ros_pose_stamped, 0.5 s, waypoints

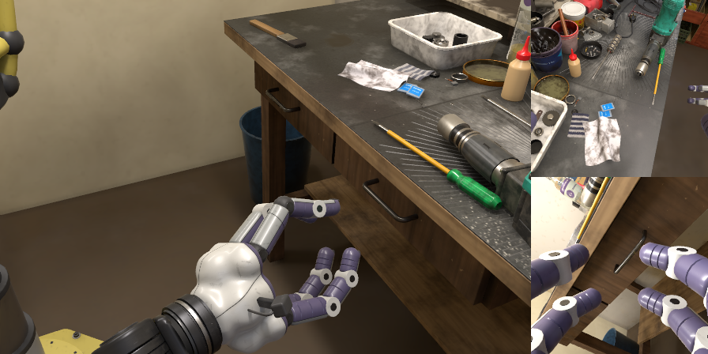R 741 -55 78, 63 78 0, 43 -34 -84, 56, tips 29 -46 235, 29 35 235, -29 35 235, -29 -35 235. L 763 430 499, 61 -58 -54, -64 -77 10, 202, tips 29 117 235, 29 -117 234, -29 -117 234, -29 117 234. Camera 746 -675 619, -13 81 -57, 99 15 -1
right_pose: {position: {x: 0.7415, y: -0.0549, z: 0.0779}, orientation: {x: -0.706, y: 0.035, z: -0.416, w: 0.572}}
right_gripper: {position: 0.0557}
right_thumb: {thumb_x: 0.0295, thumb_y: -0.0460, thumb_z: 0.2348}
right_index: {index_x: 0.0295, index_y: 0.0353, index_z: 0.2347}
right_middle: {middle_x: -0.0295, middle_y: 0.0353, middle_z: 0.2347}
right_ring: {ring_x: -0.0295, ring_y: -0.0354, ring_z: 0.2348}
left_pose: {position: {x: 0.7631, y: 0.4295, z: 0.4995}, orientation: {x: 0.834, y: -0.276, z: 0.434, w: 0.202}}
left_gripper: {position: 0.2017}
left_thumb: {thumb_x: 0.0295, thumb_y: 0.1169, thumb_z: 0.2345}
left_index: {index_x: 0.0295, index_y: -0.1169, index_z: 0.2345}
left_middle: {middle_x: -0.0295, middle_y: -0.1169, middle_z: 0.2345}
left_ring: {ring_x: -0.0295, ring_y: 0.1169, ring_z: 0.2345}

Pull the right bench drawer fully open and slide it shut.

right_pose: {position: {x: 0.7423, y: 0.0059, z: 0.0579}, orientation: {x: -0.666, y: 0.209, z: -0.382, w: 0.605}}
right_gripper: {position: 0.0262}
right_thumb: {thumb_x: 0.0295, thumb_y: -0.0309, thumb_z: 0.2338}
right_index: {index_x: 0.0295, index_y: 0.0211, index_z: 0.2327}
right_middle: {middle_x: -0.0295, middle_y: 0.0211, middle_z: 0.2327}
right_ring: {ring_x: -0.0295, ring_y: -0.0205, ring_z: 0.2328}
left_pose: {position: {x: 0.7631, y: 0.4297, z: 0.4996}, orientation: {x: 0.833, y: -0.276, z: 0.434, w: 0.202}}
